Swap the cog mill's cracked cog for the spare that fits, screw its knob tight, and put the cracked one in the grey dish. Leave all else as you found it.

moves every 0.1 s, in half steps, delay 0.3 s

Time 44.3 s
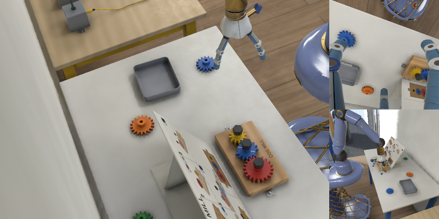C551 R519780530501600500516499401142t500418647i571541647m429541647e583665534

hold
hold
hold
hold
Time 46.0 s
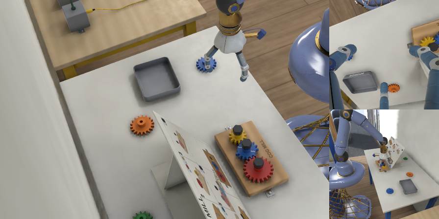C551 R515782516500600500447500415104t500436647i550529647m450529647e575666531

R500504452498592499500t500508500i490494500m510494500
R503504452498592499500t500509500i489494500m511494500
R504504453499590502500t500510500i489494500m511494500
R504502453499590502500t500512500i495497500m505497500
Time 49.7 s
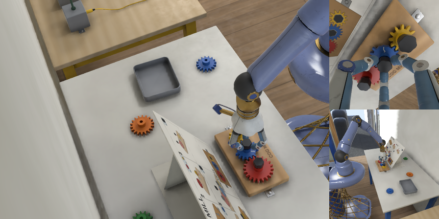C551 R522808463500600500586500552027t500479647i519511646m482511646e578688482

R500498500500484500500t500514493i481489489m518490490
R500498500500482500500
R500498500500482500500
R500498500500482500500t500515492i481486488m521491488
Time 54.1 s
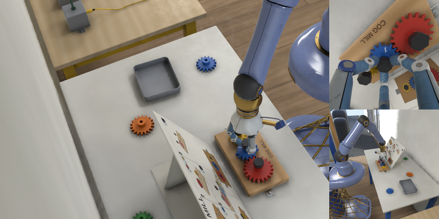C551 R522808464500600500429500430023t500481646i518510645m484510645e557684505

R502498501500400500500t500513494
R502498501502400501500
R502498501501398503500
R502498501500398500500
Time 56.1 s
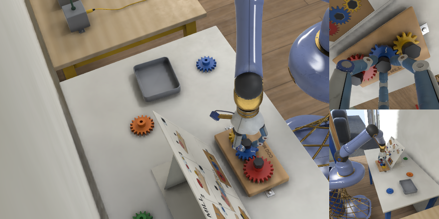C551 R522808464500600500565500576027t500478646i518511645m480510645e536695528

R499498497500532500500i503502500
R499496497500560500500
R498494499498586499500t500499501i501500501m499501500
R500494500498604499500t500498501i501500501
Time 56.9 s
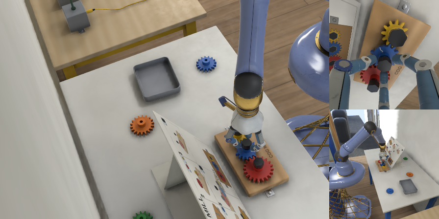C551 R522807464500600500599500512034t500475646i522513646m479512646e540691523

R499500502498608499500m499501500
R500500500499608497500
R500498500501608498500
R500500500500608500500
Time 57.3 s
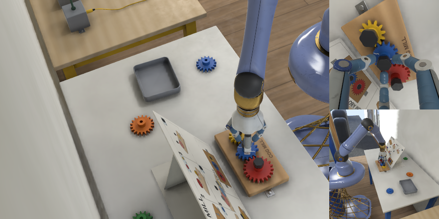C551 R522806464500600499576500434036t500474646i523513646m478513646e546687518

R500500500500608500500
R500498500498610499500
R500498500498610499500
R500500500500608500500
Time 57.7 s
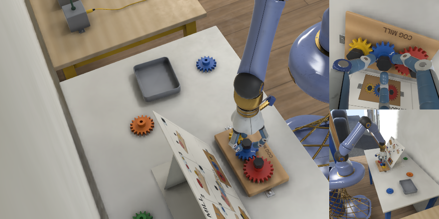C551 R522807464500600500503500400037t500473646i523513646m477514646e551684512

R500500500500608500500
R500500500498608499500
R500498500498610499500
R500498500500608500500
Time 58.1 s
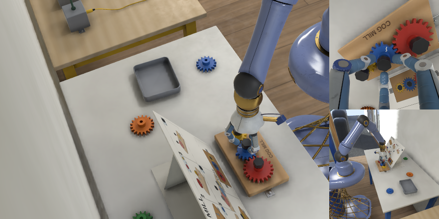C551 R522807464500600500428500431037t500473646i523513646m477514646e557683506

R500500500500608500500
R500500500500610500500
R500500500500610500500
R502500501500608500500
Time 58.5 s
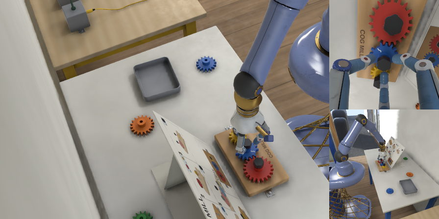C551 R522806464500600500400500506037t500473646i523513646m477514646e562682501

R502500501500608500500
R500500500500608500500
R500500500500608500500
R500500500499608502500
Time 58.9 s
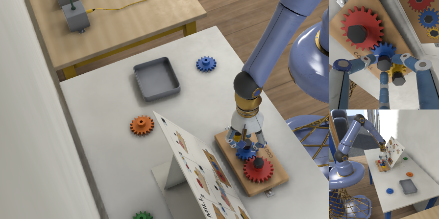C551 R522806464500600500438500578037t500473646i523513646m477514646e567683495

R500502500499610502500
R500502500500608500500
R500504500500608500500e517512478
R500504500500596500500t500504500i497498500m504498500
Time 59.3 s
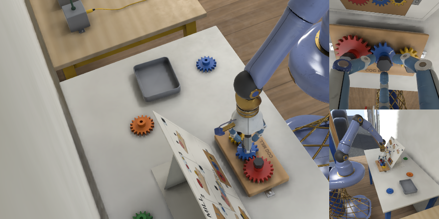C551 R522806464500600500516500599037t500473646i523513646m477514646e572685489

R502504501500568500500t500509500i493496500m508495500
R500502500500538500500t500503499i496497499m505497499
Rt500500501i500500501m500499500
Rt500502499i498499499m502499499
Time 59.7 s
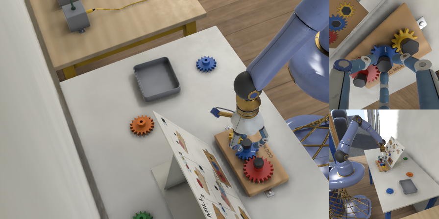C551 R522807464500600500579500561034t500475646i521512646m478513646e576687484

R500500500500500500500t500509498i490494496m511494496
Rt500514494i483490491m518490491
Rt500511495i486492493m514491493
R500500500500488500500
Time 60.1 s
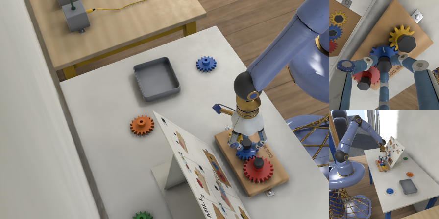C551 R522807464500600500586500552028t500478646i519511646m481511646e577688483

R500498500500468500500
R500498500500442500500t500510496
R500498500500414500500m514493493
R500498500500398500500t500511495i486490492m516492492
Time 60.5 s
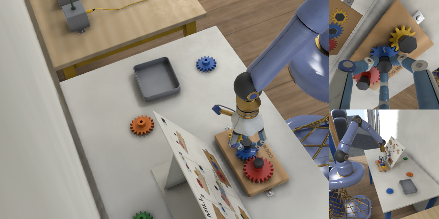C551 R522808464500600500582500557024t500480646i518510646m483510646e577688483

R500498500500392500500t500513494i484489491m519491490
R500498500500392500500t500515493i482488490m520490489
R500498500500392500500
R500498500500392500500t500514493m520490489
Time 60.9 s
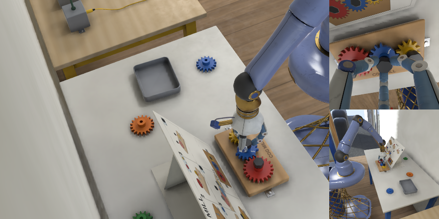C551 R522808464500600500529500596024t500480646i517511646m482510646e573686487

R500498500500392500500i483488490
R500498500500392500500
R500498500500392500500
R500498500500392500500
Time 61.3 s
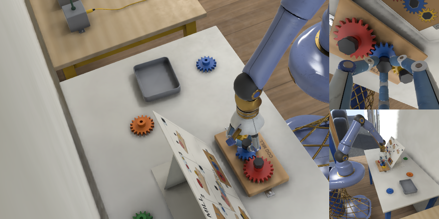C551 R522808464500600500450500586023t500481646i517511646m482509646e568684493

R500498500500392500500
R500498500500392500500
R500498500500392500500i484487490m521491488
R500498500500394500500
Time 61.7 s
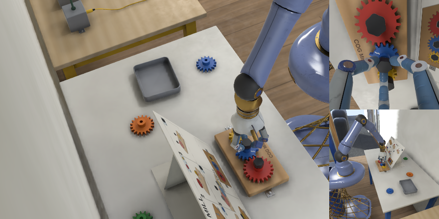C551 R522808464500600500402500521023t500481646i516511646m482509646e563683498

R500498500500392500500
R500498500500392500500
R500498500500392500500
R500498500502392501500
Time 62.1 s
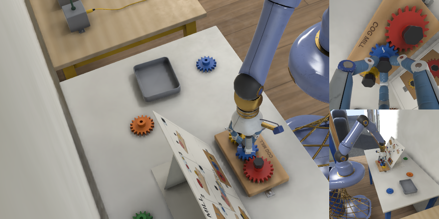C551 R522808464500600500418500443023t500480646i517510646m483510646e558683504

R500498500502392501500
R500498500500392500500
R500498500500392500500
R500498500500392500500
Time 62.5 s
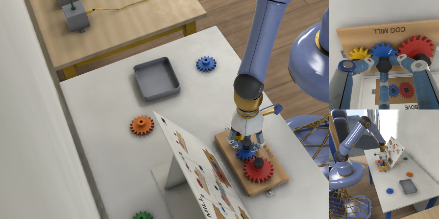C551 R522808464500600500486500401023t500480646i517510646m483510646e553684509

R500498500500392500500
R500498500501392503500
R500498500501392503500
R500498500500392500500
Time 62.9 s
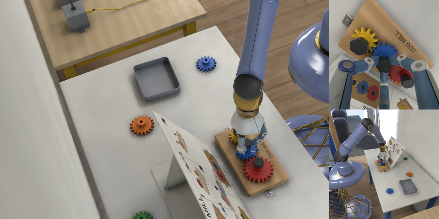C551 R522808464500600500564500423023t500480646i517509646m483510646e547686515

R500498500500392500500
R500498500502392501500
R500498500502392501500
R500498500500402500500t500508497i490494495m511494495
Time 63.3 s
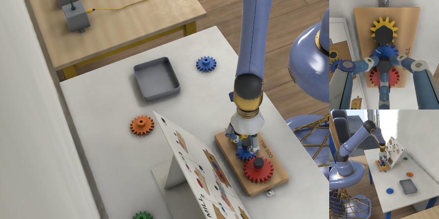C551 R522808464500600500600500494023t500481646i518510646m483510646e542690521

R500498500500424500500t500501500i499499500m501499500
R500498500500450500500t500499500i501500500m499500500
R500500500500478500500t500498500i501500500m499501500
Rt500498499i502500499m499501499
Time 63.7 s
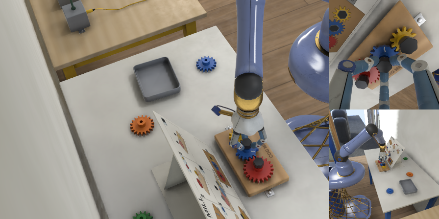C551 R522807464500600500576500565024t500480646i518510646m483510646e537694526

Rt500497499m499502499
Rt500497500i503501500m498502500
R500498500500502500500
R500498500500520500500t500498501i502502501m498501501
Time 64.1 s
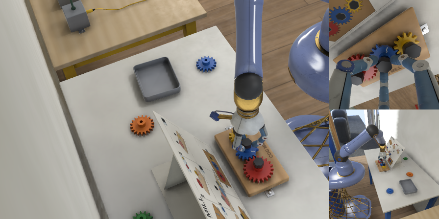C551 R522807464500600500565500576029t500478646i520511646m480511646e536696528

R500498500500542500500t500498501m498501501
R502496501498570499500i501501500
R502494501498594499500i501501500
R502496501500606500500t500499500m499500500
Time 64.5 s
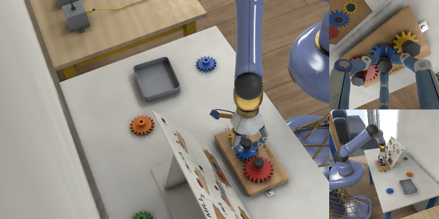C551 R522807464500600500573500568034t500475646i522512646m479513646e536695527

R500496500500610500500
R500496500498610499500
R499498502498608499500
R500500500500610500500
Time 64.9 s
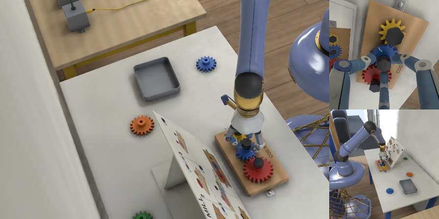C551 R522807464500600500600500504037t500473647i523513646m477513647e541691523

R500498500500608500500
R500498500498608499500
R500500500498610499500
R500500500499608497500
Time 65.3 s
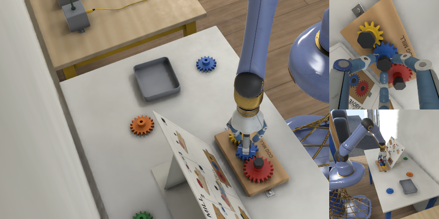C551 R522806464499600500570500428037t500473647i523513646m477513647e547686517

R500498500499608497500
R500498500500608500500
R500500500500610500500
R500500500500608500500
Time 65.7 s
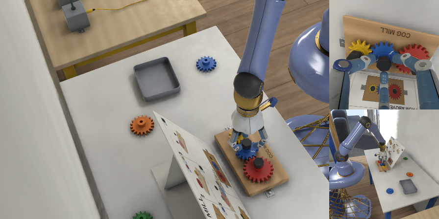C551 R522806464500600500494500400037t500473647i523513646m477513647e552684512

R500500500498608499500
R500498500498608499500
R500498500500608500500
R500500500500608500500
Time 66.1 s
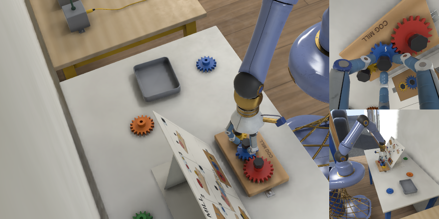C551 R522806464500600500422500437037t500473647i523513646m477513647e557683506

R500500500500610500500
R499500502500610500500
R500500500500608500500
R500500500500608500500
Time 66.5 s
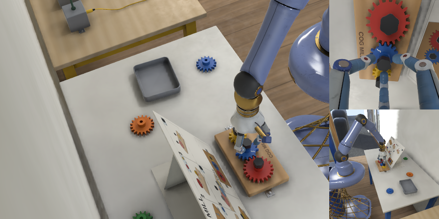C551 R522806464500600500401500515037t500473647i523513646m477513647e562682500

R502500501500610500500
R502500501500610500500e519504481
R500500500499608502500
R500500500499608502500
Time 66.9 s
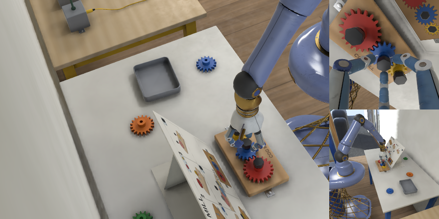C551 R522806464500600500445500583037t500473647i523513646m477513647e567683495

R500502500500608500500
R500504500498610499500
R500504500498606499500t500502500i499499500m502499500
R500504500500584500500t500505500i496498500m505497500
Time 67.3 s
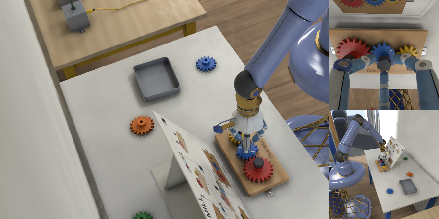C551 R522806464500600500524500597037t500473647i523513646m477513647e572684490

R501502498502554501500
R500502500500528500500t500505500i496498500m505497500
R500500500500510500500t500505500i496497500m504498500
R499500502
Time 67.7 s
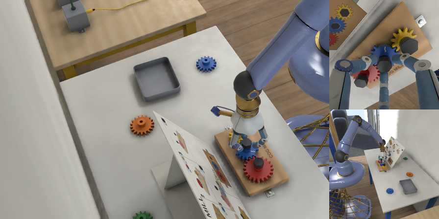C551 R522807464500600500581500559032t500476647i521512646m480512647e576687484

Rt500504498i495497498m507496497
Rt500510495i488493493m514492492
Rt500515492i481489488m521488487
Rt500515492i481489489
